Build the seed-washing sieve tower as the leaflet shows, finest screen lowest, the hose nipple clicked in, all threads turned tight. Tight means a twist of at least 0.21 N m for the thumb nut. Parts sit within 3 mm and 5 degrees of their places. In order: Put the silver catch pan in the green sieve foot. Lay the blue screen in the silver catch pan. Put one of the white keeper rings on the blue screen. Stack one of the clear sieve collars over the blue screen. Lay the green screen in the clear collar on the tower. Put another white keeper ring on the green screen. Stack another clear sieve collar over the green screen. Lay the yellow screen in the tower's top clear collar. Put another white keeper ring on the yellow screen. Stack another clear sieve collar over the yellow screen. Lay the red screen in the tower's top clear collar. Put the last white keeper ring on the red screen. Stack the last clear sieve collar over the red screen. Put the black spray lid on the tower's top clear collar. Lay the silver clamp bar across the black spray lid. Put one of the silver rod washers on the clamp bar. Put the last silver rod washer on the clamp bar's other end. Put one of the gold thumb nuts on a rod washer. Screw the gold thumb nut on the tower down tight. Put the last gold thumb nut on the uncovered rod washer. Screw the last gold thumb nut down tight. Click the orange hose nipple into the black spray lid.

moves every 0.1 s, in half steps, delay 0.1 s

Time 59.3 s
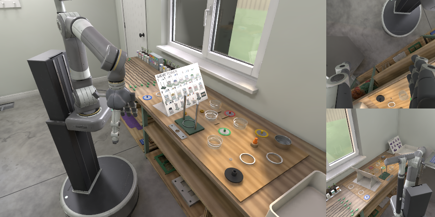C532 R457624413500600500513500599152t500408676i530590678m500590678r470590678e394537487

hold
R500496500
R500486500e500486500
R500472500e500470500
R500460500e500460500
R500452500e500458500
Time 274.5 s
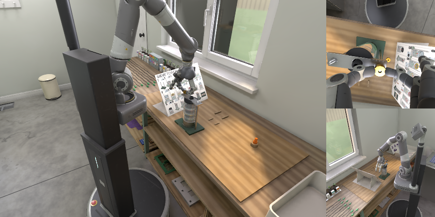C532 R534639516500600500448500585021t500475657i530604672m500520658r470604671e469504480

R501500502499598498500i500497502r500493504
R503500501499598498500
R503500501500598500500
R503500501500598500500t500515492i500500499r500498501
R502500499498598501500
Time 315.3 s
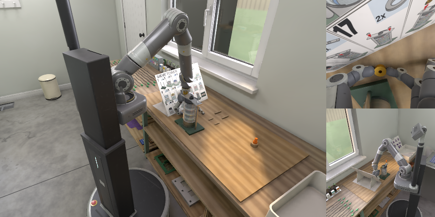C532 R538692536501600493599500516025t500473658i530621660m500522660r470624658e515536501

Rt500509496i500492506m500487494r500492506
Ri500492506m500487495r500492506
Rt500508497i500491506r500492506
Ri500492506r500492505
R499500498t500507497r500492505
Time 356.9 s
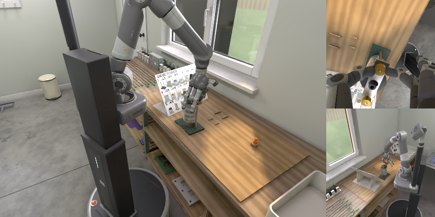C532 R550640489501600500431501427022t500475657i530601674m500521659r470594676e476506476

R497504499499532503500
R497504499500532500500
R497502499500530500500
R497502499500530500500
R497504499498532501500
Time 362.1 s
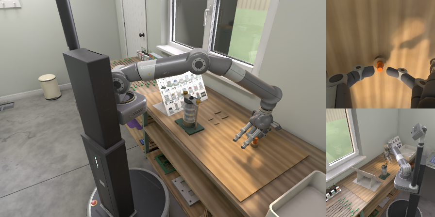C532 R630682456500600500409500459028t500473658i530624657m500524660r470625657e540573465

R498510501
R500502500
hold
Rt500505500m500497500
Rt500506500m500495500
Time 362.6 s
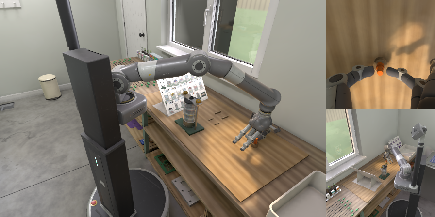C532 R630684456500600500409500460028t500473658i530624657m500524660r470625657e540574465

Rt500506500m500495500
Rt500504500m500495500
Rt500503500m500495500
Rm500495500
Rt500503500m500495500
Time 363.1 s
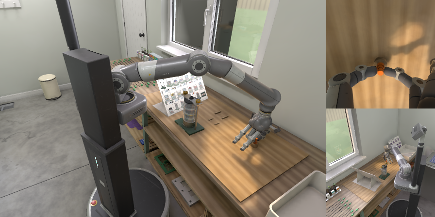C532 R630684456500600500409500460014t500480658i530624657m500517660r470625657e540574465

Rt500500499m500497499
Rt500505496i500495504m500490494r500495504
Rt500510493i500493506m500483489r500493506
Rt500512493i500492506m500481488r500493506
Rt500512494i500492506r500492506
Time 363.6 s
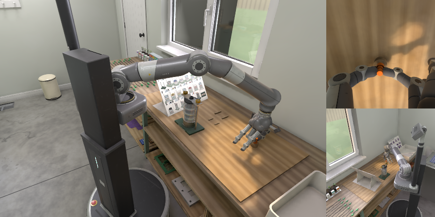C532 R630684456500600500409500460009t500481657i530620661m500514659r470620661e540574465

Ri500492506r500492506
Ri500492505r500492506
Ri500492505m500481490r500492505
R500498500i500492505r500492505
R500486500i500492505r500492505
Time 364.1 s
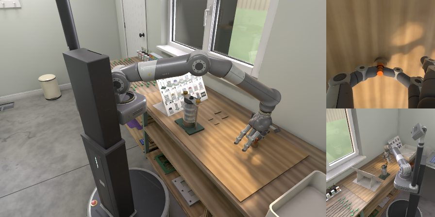C532 R630684456500600500409500460009t500482657i530608669m500514659r470608669e540574465

R498470501i500492504m500481489r500492505
R489444505i500491504r500492504e486454497
R478422510500498500500i500493504r500495502e476428499
R457410522500496500500e462402508
R432412536498494501500r500497501
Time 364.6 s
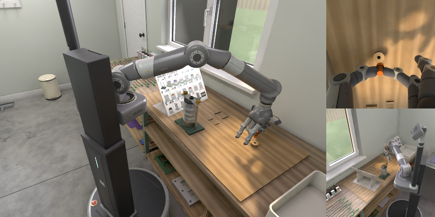C532 R627670457501600500409501459009t500482657i530596675m500514659r470598675e537564465

R414420548499492503500
R403428553501490502500
R399438553501488502500
R394442557499484503500e419410516
R392446558499484503500
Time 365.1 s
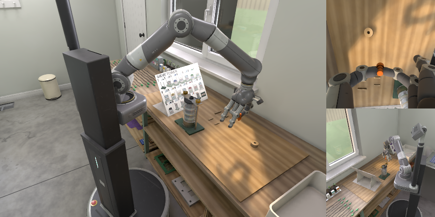C532 R602650471502600500413502450009t500482657i530595677m500514659r470595676e519533471

R392446558499484503500
R392446558501484504500
R392448558501484504500
R392448558499484503500
R392448558499484503500
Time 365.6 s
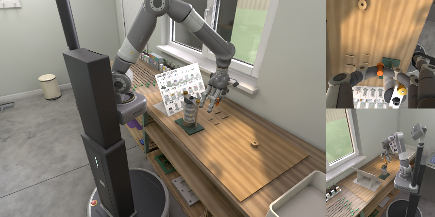C532 R573636486501600500422501438009t500482657i530595677m500514659r470595676e493513475

R394452557499486503500
R397458554499488503500
R410472548501492504500
R429488538502494503500
R458506523501496502500
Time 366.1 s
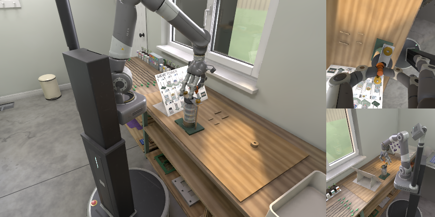C532 R546625500501600500429501430009t500482657i530595677m500514659r470595676e467503477

R483518511
R495516503
hold
R500500500
hold
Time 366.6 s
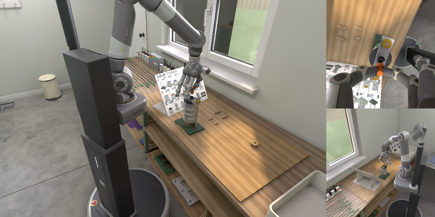C532 R542628503501600500430500429009t500482657i530595677m500514659r470595676e464503477

hold
R500508500
R500514500
R503516501
R503516501
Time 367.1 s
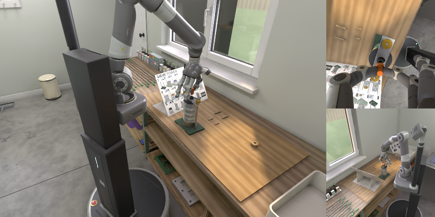C532 R542630503500600500430500429009t500482657i530595677m500514659r470595676e465503477

R500514500
R498510501
R500508500
R500510500
R499510498
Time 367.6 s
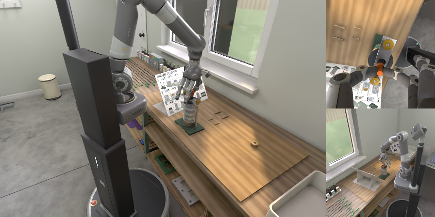C532 R542633503500600500430500429009t500482657i530595677m500514659r470595676e468504478

R499508498
R500510500
R500514500
R500518500
R498522501
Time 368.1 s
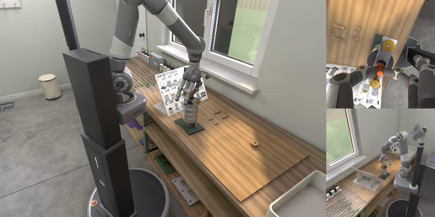C532 R542635503501600500430501429009t500482656i530595677m500514659r470595676e469504478

R498526501e518506495
R498528501
R499532498
R500534500
R497534499
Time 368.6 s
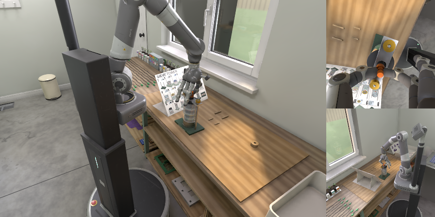C532 R542637503501600500430501429009t500482654i530595677m500515656r470595676e471504477

R497532499
R497524499
R497514499
R499504498
R500496500
R500492500
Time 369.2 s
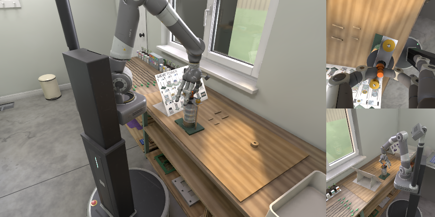C532 R542636503501600500430500429009t500482655i530595677m500514657r470595676e470504477

R500490500
R500490500
R500492500
hold
hold
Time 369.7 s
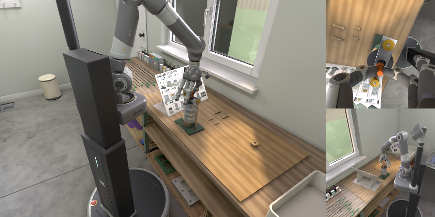C532 R542635503500600500430500429009t500482657i530595677m500514660r470595676e469504477

R500500500
R500504500
R500504500
R500506500
hold
Rt500509495m500485491
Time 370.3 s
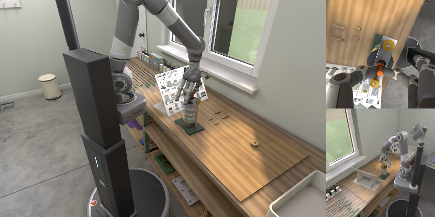C532 R542636503500600500430500429009t500482657i530595677m500514660r470595676e470504477

Rt500503499m500494498
Rt500499500m500500501
Rt500498500m500502500
Rt500497500m500503500
Rt500496500m500504500
Rt500491500i500514492m500511500r500514493
Rt500493501i500517491m500512501r500520489
Rt500497500i500519489m500508500r500522486
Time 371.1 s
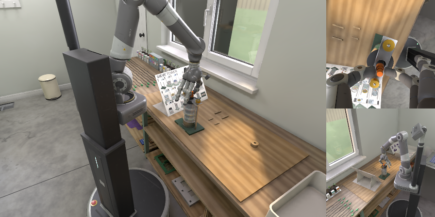C532 R542636503500600500430500429023t500475657i530601674m500521660r470602673e470504477

Ri500515489m500502500r500515489
R500498500t500501500i500512490m500499500r500511491
R500490500i500509492m500498500r500507494
R500482500t500500501i500510492
R500468500i500508493
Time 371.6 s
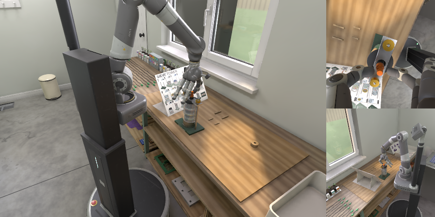C532 R542634503501600500430501429028t500473657i530619662m500525660r470623658e469504477

R497456499i500505496r500501499
R492446498
R482440495
R469438489
R458442487
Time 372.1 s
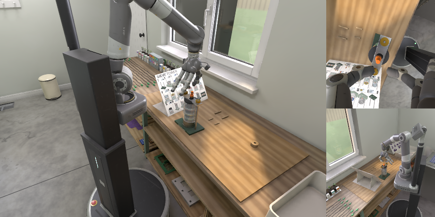C532 R539621502501600500430501429028t500473658i530623658m500524660r470624657e459502476

R454452485i500502498
R455464487
R463476488
R477486491
R489494495
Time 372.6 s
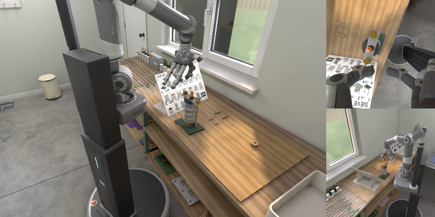C532 R528610498501600500430501429028t500473658i530623659m500524660r470624657e441501473

hold
hold
hold
hold
hold
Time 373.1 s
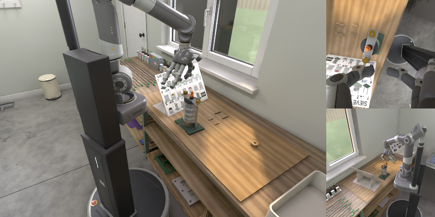C532 R527610498501600500430501429028t500473658i530623659m500524660r470624657e440501473

hold
hold
hold
hold
hold
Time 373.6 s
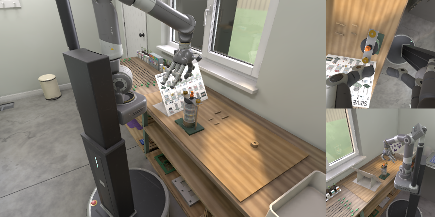C532 R527610498501600500430500429028t500473658i530623659m500524660r470624657e440501473

done
